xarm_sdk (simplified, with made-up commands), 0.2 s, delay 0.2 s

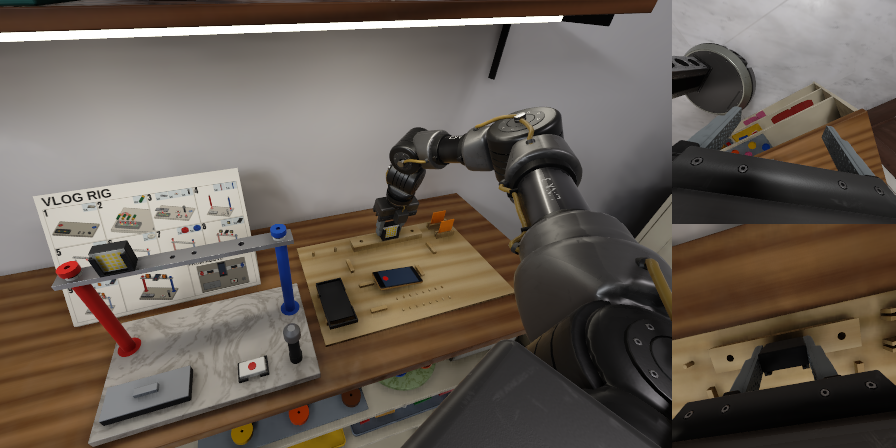R 566 -607 51, 21 -8 -98, -36 -93 0, 51. L 355 411 235, 0 0 -100, 89 46 0, 110. Base. Head -38 38. Camera 118 -53 619, 61 -49 -62, -62 -78 0
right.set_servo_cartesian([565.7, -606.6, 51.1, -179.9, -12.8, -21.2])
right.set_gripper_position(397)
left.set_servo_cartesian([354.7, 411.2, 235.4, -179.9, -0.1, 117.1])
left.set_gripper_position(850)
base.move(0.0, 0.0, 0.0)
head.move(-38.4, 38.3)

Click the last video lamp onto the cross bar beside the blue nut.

right.set_servo_cartesian([564.8, -604.7, 68.9, -180.0, -12.7, -21.2])
right.set_gripper_position(322)
left.set_servo_cartesian([354.6, 411.0, 235.5, -179.9, 0.0, 117.1])
